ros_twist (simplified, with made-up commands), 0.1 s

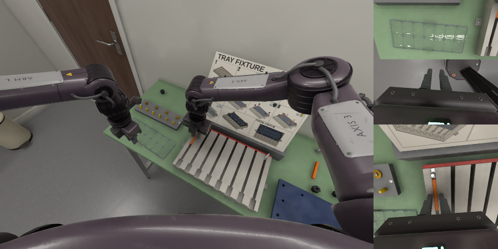R 511 -42 53, 0 0 -100, -50 -87 0, 18. L 441 219 136, 0 0 -100, -57 -82 0, 18. Base. Head 0 54. Camera 130 2 669, 58 0 -81, 0 -100 0

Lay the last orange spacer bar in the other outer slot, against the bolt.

right_twist: {linear: {x: 0.002, y: 0.001, z: 0.131}, angular: {x: -0.01, y: 0.01, z: -0.13}}
right_gripper: {position: 0.018}
left_twist: {linear: {x: 0.000, y: 0.000, z: 0.000}, angular: {x: 0.00, y: 0.00, z: 0.00}}
left_gripper: {position: 0.018}
cmd_vel: {linear: {x: 0.000, y: 0.000}, angular: {z: 0.00}}
head: {pan: 0.00, tilt: 0.00}
